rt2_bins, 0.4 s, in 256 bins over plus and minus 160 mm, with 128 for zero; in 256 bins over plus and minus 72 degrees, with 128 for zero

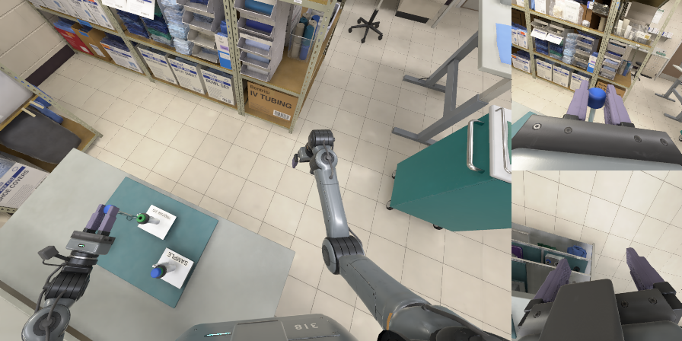R 528 -252 142, 0 0 -100, 0 -100 0, 94. L 345 448 324, 97 -22 -9, -22 -97 7, 28. Base. Camera 216 -4 909, 36 -3 -93, -7 -100 0

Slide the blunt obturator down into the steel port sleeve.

0 128 128 128 128 128 128 0 121 121 126 133 123 127 255 128 128 128
